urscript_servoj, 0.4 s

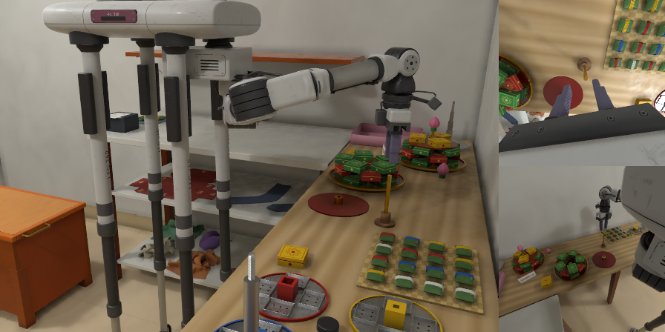R joints 73 102 -74 111 -73 100 28, 666 -120 178, 1 0 -100, 21 -98 0, 39. Torso joints 563. Base. Camera 654 -1218 479, -29 91 -30, 95 31 1
servoj([1.2731, 1.7808, -1.2960, 1.9299, -1.2812, 1.7397, 0.4943])
rq_move(164)
set_torso([0.563])
set_base([0.000, 0.000, 0.0000])

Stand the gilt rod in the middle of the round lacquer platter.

servoj([1.2914, 1.8094, -1.3745, 1.9334, -1.2847, 1.6689, 0.4622])
rq_move(174)
